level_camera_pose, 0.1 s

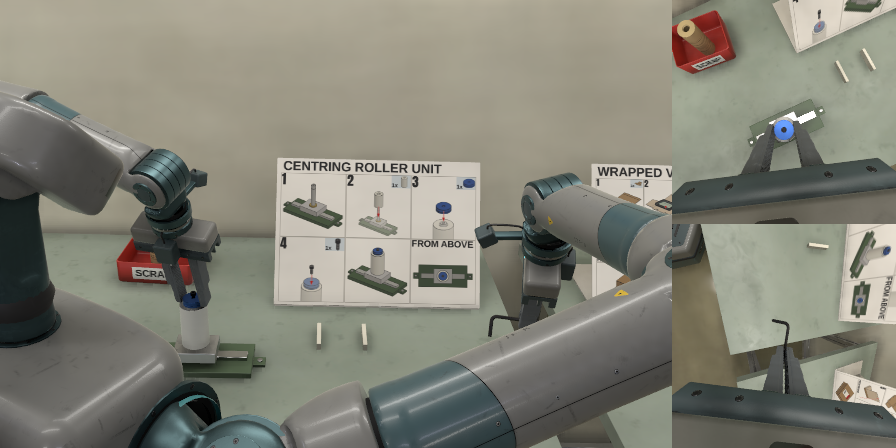R 319 625 976, 8 93 37, 19 -37 91, 4. L -225 663 1081, 8 95 30, 96 0 -27, 34. Base. Camera 1625, 1 43 90, 100 -3 0
R580656494508593537519463591004 L444666520508595530596500473034 B500500500

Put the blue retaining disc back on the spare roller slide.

R580656494508593537519463591000 L444666520508595530596500473000
